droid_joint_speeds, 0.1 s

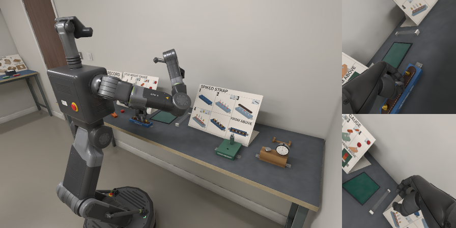R joints 56 47 -28 112 59 -97 26, 478 -252 302, 0 1 -100, 97 25 0, 24, tips 15 27 124, 24 66 125, 7 66 125, -10 40 66, -21 39 59. L joints 71 22 -108 117 24 -71 86, 354 -19 41, 0 1 -100, -90 43 0, 6, tips 16 -36 124, 24 -56 125, 6 -58 125, -10 -41 58, -21 -40 52. Torso joints 390. Base. Camera -498 -951 699, 70 55 -45, 58 -81 -7

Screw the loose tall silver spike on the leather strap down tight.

[-0.01, 0.00, 0.00, 0.00, 0.00, 0.01, 0.00, 0.75, 0.000, 0.000, 0.000, 0.000, 0.000, 0.000, 0.000, 0.000, 0.000, 0.000, 0.000, 0.000, 0.000, 0.000, 0.000, 0.76, 0.05, -0.72, -0.35, 0.90, 2.00, -1.90, 1.00, 0.000, 0.000, 0.000, 0.000, 0.000, 0.000, 0.000, 0.000, 0.000, 0.000, 0.000, 0.000, 0.000, 0.000, 0.000, 0.002, 0.000, 0.000, 0.00]
